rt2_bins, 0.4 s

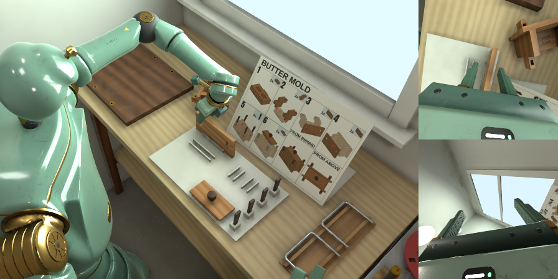R 551 -366 383, 53 59 61, 56 29 -77, 110. L 475 305 116, -21 32 -92, 84 55 0, 44. Base. Camera 324 -616 1079, 11 64 -76, 99 -17 1

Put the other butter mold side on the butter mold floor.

0 128 128 128 128 128 128 0 132 129 101 128 127 127 196 128 128 128
